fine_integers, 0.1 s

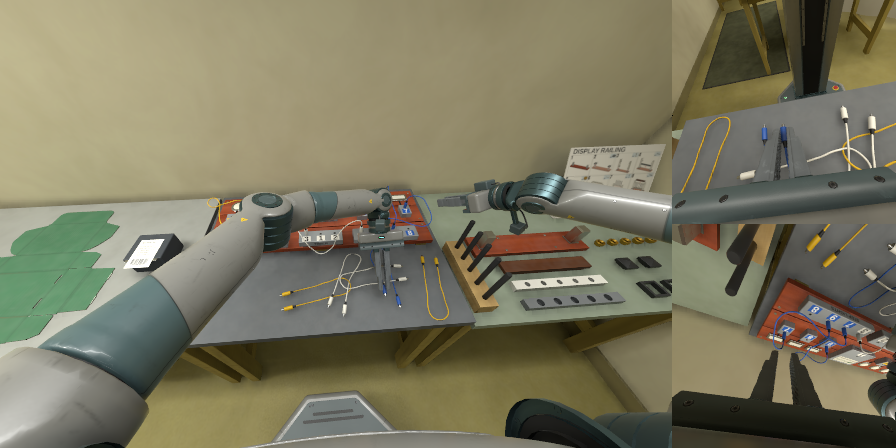R 651 -400 210, 70 26 -67, -33 94 2, 21. L 457 -181 56, -67 -4 -74, 1 100 -6, 11. Base. Camera 136 -11 682, 68 -5 -73, -8 -100 0
65093,-40001,20952,-3780,22778,1971,2063,45682,-18072,5581,-364,-24051,747,1057,0,0,0

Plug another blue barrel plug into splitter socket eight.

65093,-39959,20951,-3784,22784,1955,2063,50238,-18212,11323,-1528,-24860,2377,29,-2,-14,1
